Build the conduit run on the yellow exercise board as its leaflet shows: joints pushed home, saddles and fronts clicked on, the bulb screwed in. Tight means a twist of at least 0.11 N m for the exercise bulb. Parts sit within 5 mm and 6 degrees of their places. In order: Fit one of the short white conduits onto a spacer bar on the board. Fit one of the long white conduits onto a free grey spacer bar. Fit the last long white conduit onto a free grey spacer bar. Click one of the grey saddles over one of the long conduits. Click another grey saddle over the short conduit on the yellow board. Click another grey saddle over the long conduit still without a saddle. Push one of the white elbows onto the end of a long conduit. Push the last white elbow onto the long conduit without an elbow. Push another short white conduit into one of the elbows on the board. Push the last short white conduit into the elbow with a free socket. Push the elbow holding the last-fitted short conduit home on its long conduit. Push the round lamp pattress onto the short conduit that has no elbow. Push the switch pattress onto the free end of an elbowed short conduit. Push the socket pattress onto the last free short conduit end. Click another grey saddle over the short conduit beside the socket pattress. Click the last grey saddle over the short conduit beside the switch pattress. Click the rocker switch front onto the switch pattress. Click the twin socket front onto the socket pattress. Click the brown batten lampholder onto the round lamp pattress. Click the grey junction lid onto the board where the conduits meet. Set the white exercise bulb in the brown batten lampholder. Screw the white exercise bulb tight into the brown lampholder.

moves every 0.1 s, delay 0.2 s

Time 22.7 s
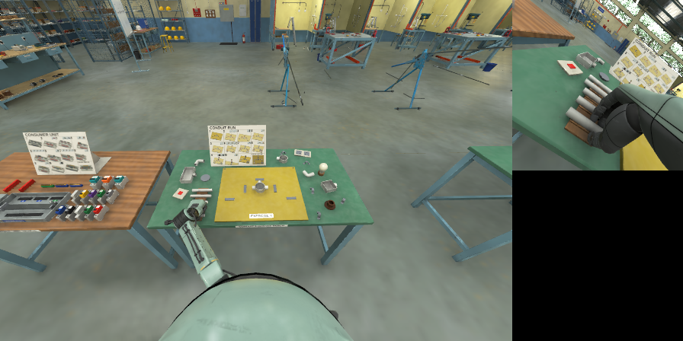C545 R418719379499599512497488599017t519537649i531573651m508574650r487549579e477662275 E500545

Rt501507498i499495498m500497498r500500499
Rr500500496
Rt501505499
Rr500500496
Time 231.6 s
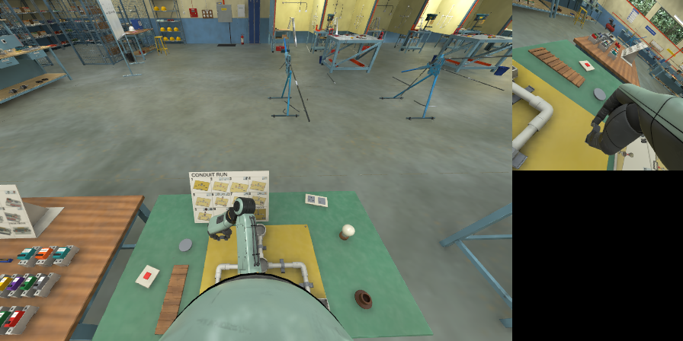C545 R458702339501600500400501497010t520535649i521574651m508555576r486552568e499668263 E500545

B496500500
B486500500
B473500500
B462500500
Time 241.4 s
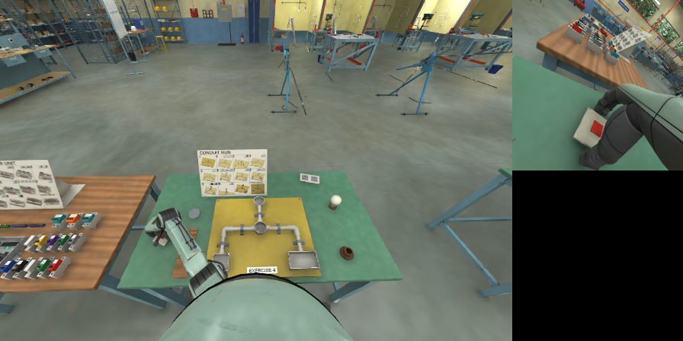C545 R376722348500600500405500531086t520503649i531609650m508608650r487548579e465655282 E500545

Rt500504500i500497500m500495500
Rt500504500m500495500
Rt500504500i500497500m500495500
Rt500504500i500497500m500495500
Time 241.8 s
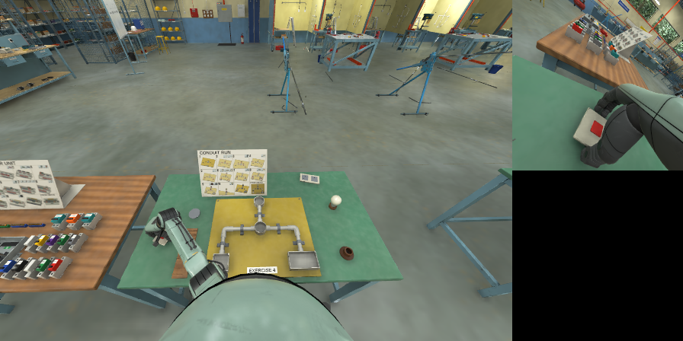C545 R376722348500600500405500531076t520508649i531605650m508602650r487548579e465655282 E500545

Rt500499500i500497500m500501500
Ri500497500m500501500
Ri500497500
Ri500496500
hold
Rt500504500i499500500m500498500
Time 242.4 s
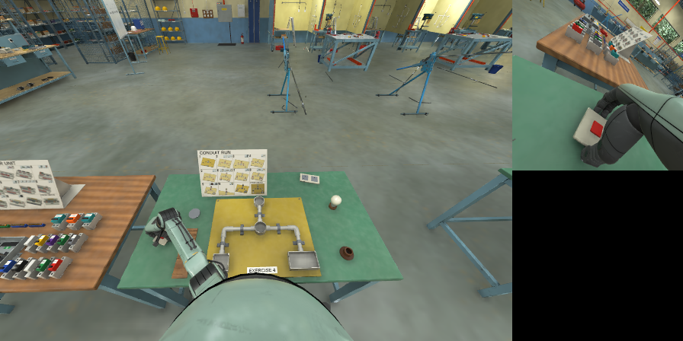C545 R376722348500600500405499531074t520508649i531601650m508602650r487548579e465655282 E500545

Rt500513499i499496499m500494499r500500498
Rt501522498i499492499m500490498r500500496
Rt501523498i499489499m500489498
Rt501524498i499486499m500486498r500500496
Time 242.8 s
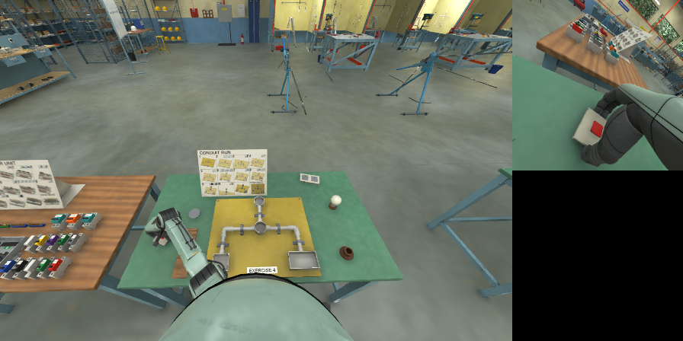C545 R376722348500600500405500531070t520511649i530600650m508600650r487549578e465655282 E500545

R500498500r500500497
R500496500r500500497
R500490500t501525497r500501497
R500481500500499500500
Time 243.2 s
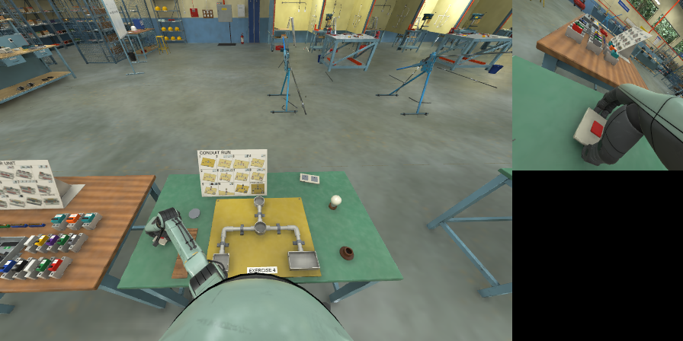C545 R376721348500600500405500531069t520511649i530599650m509599650r487549573e465655281 E500545

R501469499500498500500m499488498r500501497
R505461498500496500500
R518464493500495500500r500501497
R533473487499494500500
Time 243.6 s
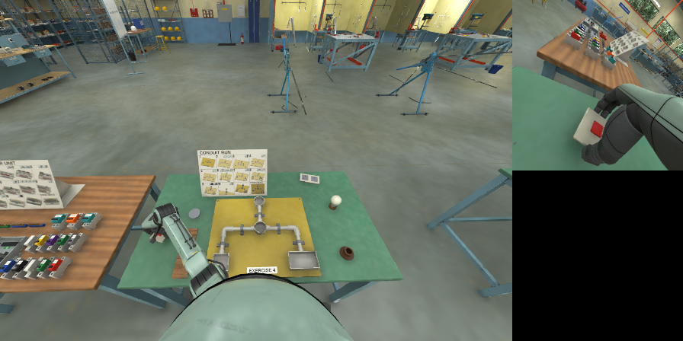C545 R377709348499600501404499528069t520511649i530599650m508599650r487550570e466656281 E500545

R543483483499494499500
R547490481499495499500r500501499
R548496480499495499500
R548499480499495499500
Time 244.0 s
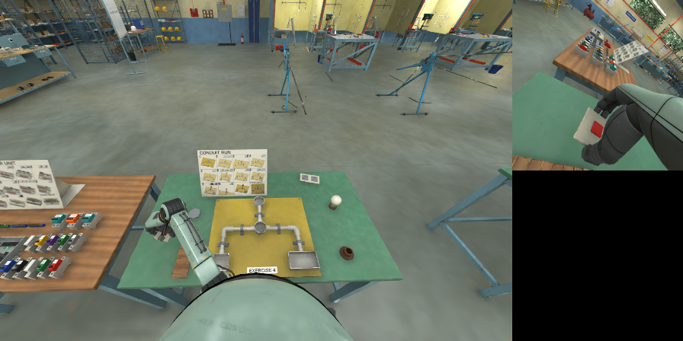C545 R394700341499600501402499520069t520511649i530599650m508599650r487551568e477662274 E500545

R548500481499495499500
R549500481499495499500
R549501481499495499500
R548501480499495499500
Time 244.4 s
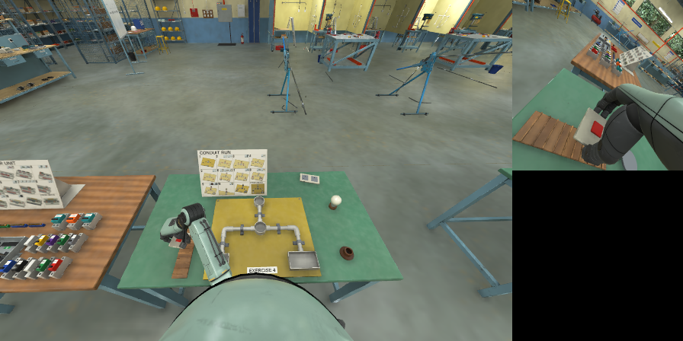C545 R415699333499600501401499512069t520511649i530599650m508599650r487551567e489667263 E500545

R548501480499495499500
R548501481499495499500
R548501481499495499500
R548502481499495499500
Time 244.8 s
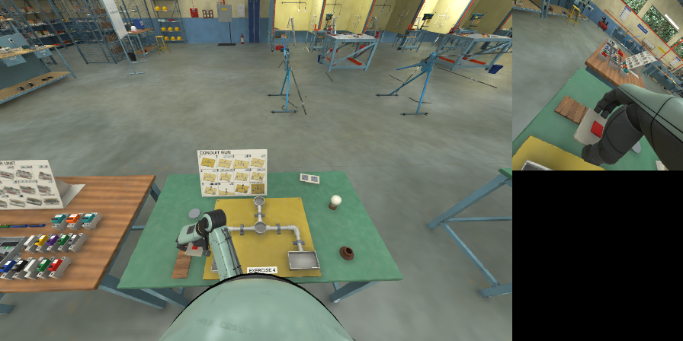C545 R436699324498600501400498505069t520511649i530599650m508599650r487551567e498669252 E500545

R545507482499495499500
R538511484499496499500
R525513490499497499500
R512514495499498498500
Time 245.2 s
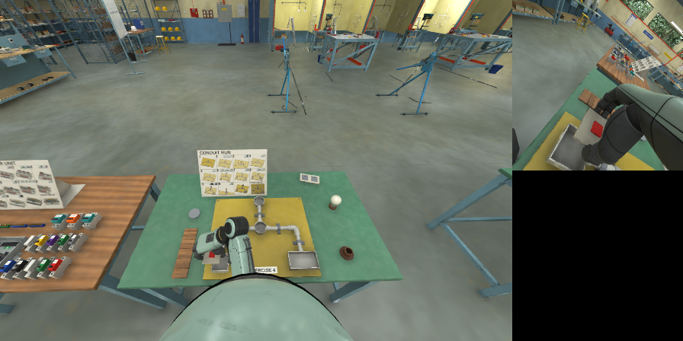C545 R455702317498600500400498498069t520511649i530599650m508599650r487551567e501670241 E500545

R504510499
R501504500500499499500
hold
hold
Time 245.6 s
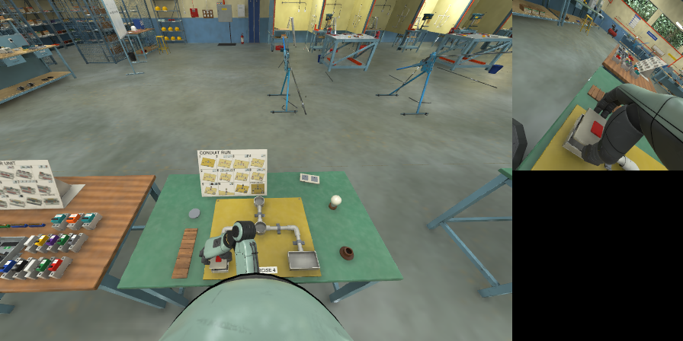C545 R458706315499600500400499496069t520511649i530599650m508599650r487551567e502670240 E500545

R501507499501500499500
R501514499
R501514499
R501511500
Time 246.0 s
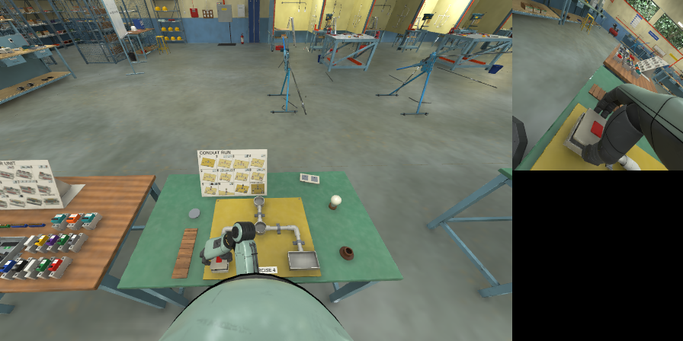C545 R459709315500600500400500496069t520511649i530599650m508599650r487551567e502670238 E500545

R500509500
R500507500
R500505500
R500505500
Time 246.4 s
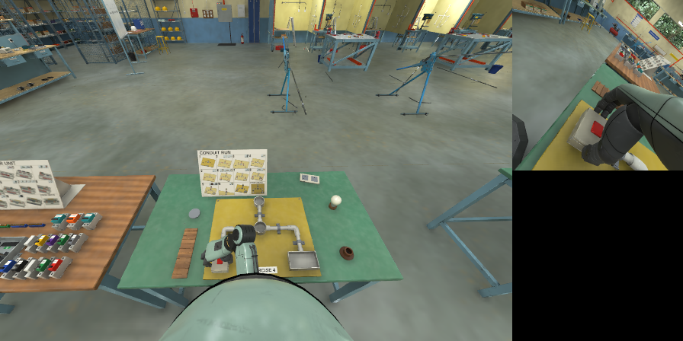C545 R459712315500600501400500496069t520511649i530599650m508599650r487551567e502670238 E500545

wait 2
R500503500t500513500i500494500m500494500
R500501500t499500500i500500501m500499500
R500501500t500499500i500501500m500501500
R500500500
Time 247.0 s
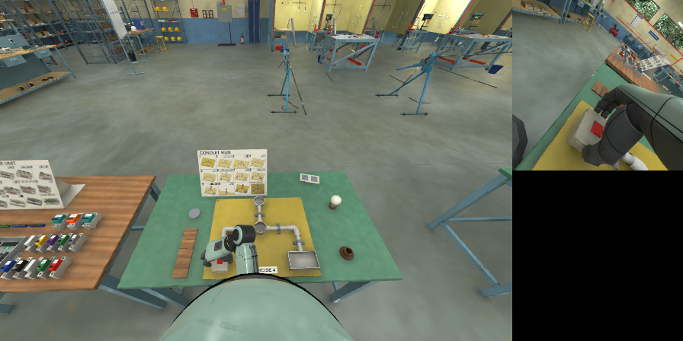C545 R459712315500600501400500496071t519510649i530600650m508599650r487551567e502670238 E500545

Rt501500500i500501500m500501500
R500497500t500499500i500501500m500501500
R500490500t500496500i500505500m500505500r500500501
R502481501500501500500t500492500i500508500m500509500r500498506
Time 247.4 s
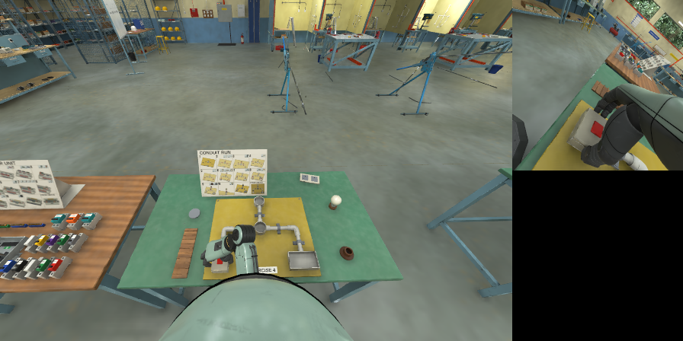C545 R459712315500600501400500496074t520508649i531601650m508601650r487551567e502670238 E500545

R510474506500507500500t500494500r500497508
R521472513500513500500t500498500r500497508
R537481521500517500500m500501500r500499506
R549492529499519499500r500500504
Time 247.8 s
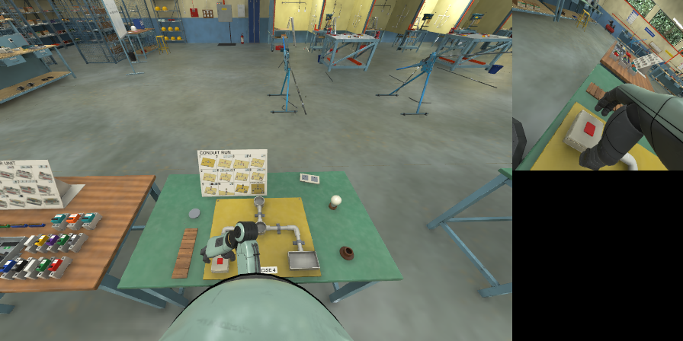C545 R464702318500600501400500506089t520502649i531609650m508610650r487548575e502670239 E500545

R555498532499520499500
R556500533500520499500r500500502
R556501533500520499500r500500501
R555501532500519499500
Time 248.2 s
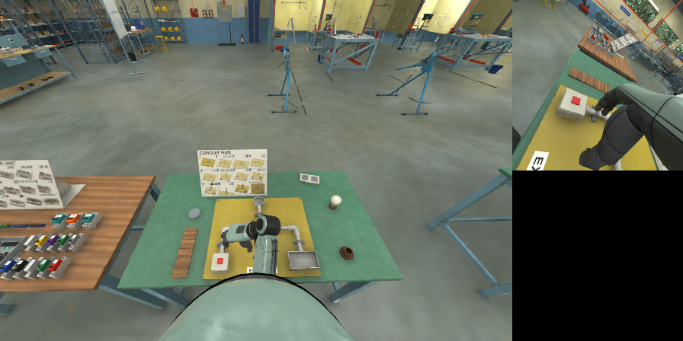C545 R486699331499600500406499535088t520502649i531609650m508610650r487548579e502670245 E500545

R555501532500519498500
R556501533500519498500
R556500533500519499500
R556500532500520499500
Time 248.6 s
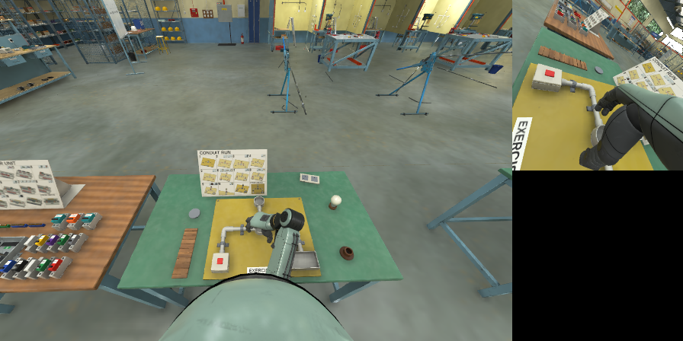C545 R510699346499600500420500561088t520502649i531609650m508610650r487548580e507669256 E500545

R556501532500520498500
R556501533501519498500
R555500533501519499500
R556500532500520499500
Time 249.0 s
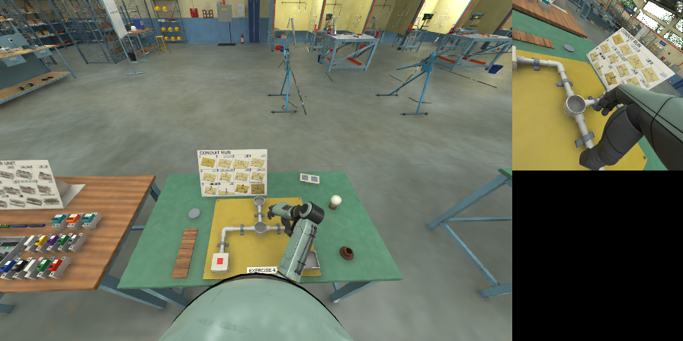C545 R535700360499600500442500581088t520502649i531609650m508610650r487548580e515666268 E500545

R556500532500520498500
R556500533501519498500
R555500533501519499500
R556501532501520499500
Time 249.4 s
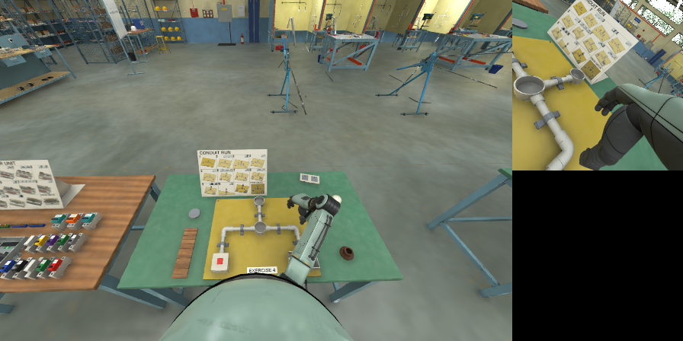C545 R559699375499600499468501595088t520502649i531609650m508610650r487548580e526660279 E500545

R555503532501521498500
R554506532501521498500
R547513528501520499500
R537520522501519499500
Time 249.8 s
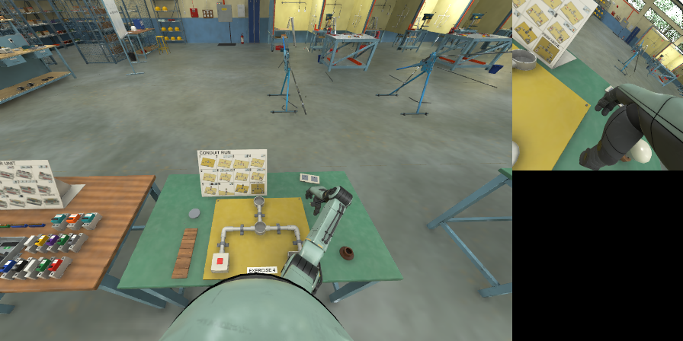C545 R583701389499600499498501600088t520503649i531609650m508610650r487548580e538650291 E500545

R522522513501515498500
R509518506501510498500
R501511502
hold
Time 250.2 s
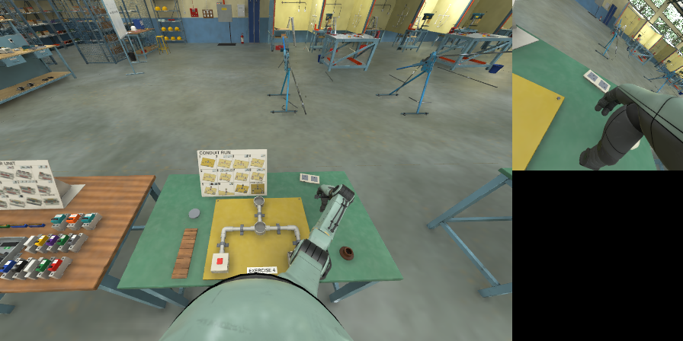C545 R594709395499600499521501598088t520503649i531609650m508610650r487548580e542644297 E500545

hold
hold
hold
R500500500 B506500500
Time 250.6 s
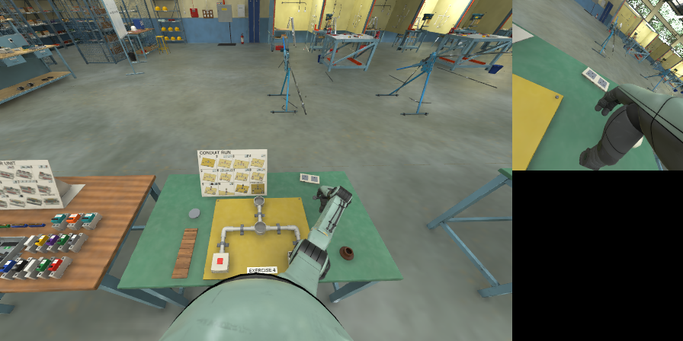C545 R594710395500600500521500598088t520503649i531609650m508610650r487548580e541645297 E500545

B516500500
B528500500
B538500500
B546500500
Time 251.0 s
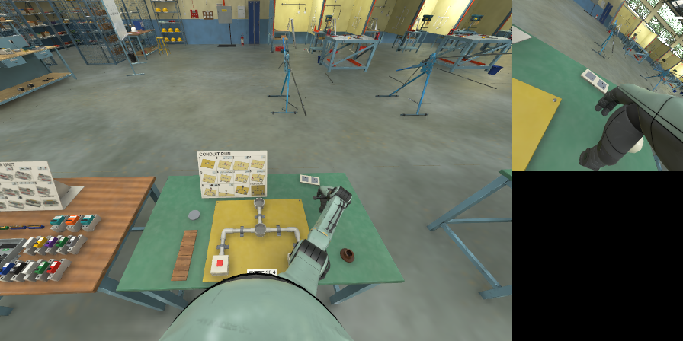C545 R594710396500600500521500598088t520503649i531609650m508610650r487548580e541645298 E500545

B551500500
B555500500
B557500500
B555500501
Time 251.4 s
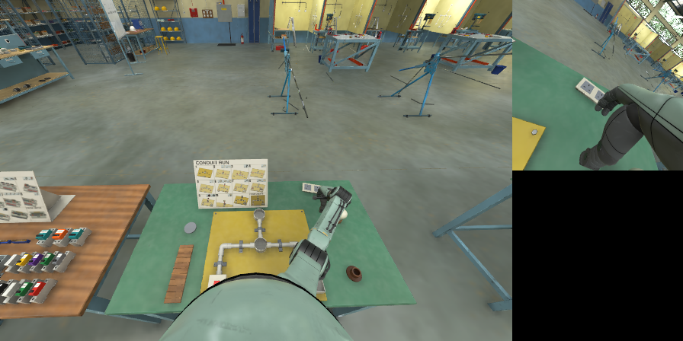C545 R594710396500600500521500598088t520503649i531609650m508610650r487548580e541645297 E500545

B551500501
B545500500
B537500500
B527500500
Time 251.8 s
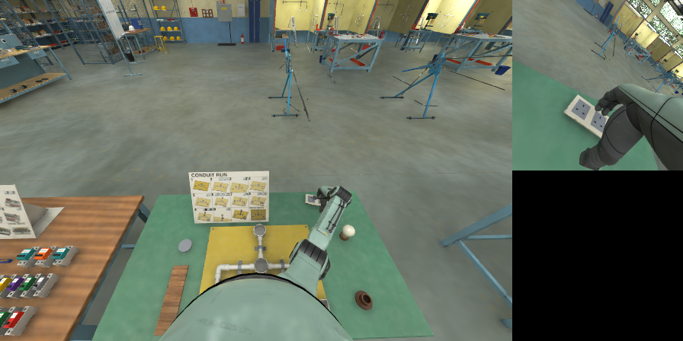C545 R594711395500600499521501598088t520503649i531609650m508610650r487548580e541645296 E500545

B515500500
hold
hold
R500505499 B500500500
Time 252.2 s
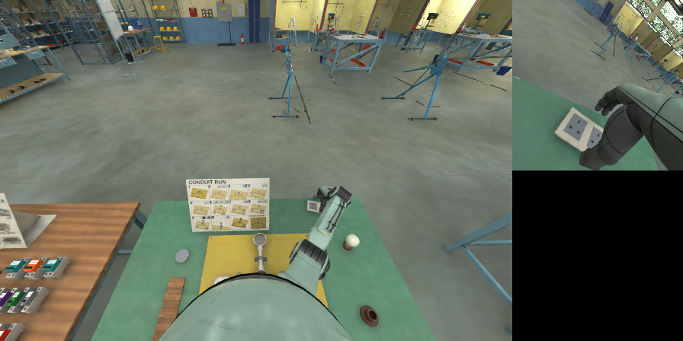C545 R594711395500600499521501598088t520503649i531609650m508610650r487548580e541645296 E500545

R500513502
R500520504
R500522502
R500518500
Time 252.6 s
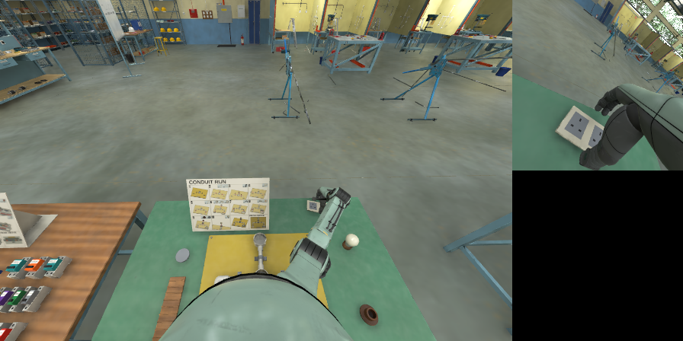C545 R595715396500600499521501598088t520503649i531609650m508610650r487548580e542644298 E500545

R500511499
R500505499
hold
hold
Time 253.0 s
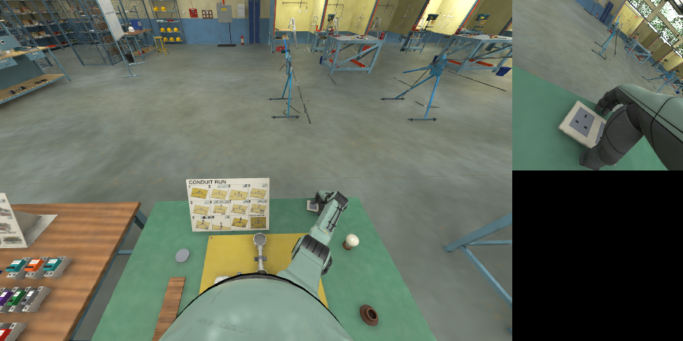C545 R594721396500600500521500598088t520503649i531609650m508610650r487548580e543642300 E500545

hold
Rt500502500i500499500m500498500
Rt500506500i500496500m500495500
Rm500495500
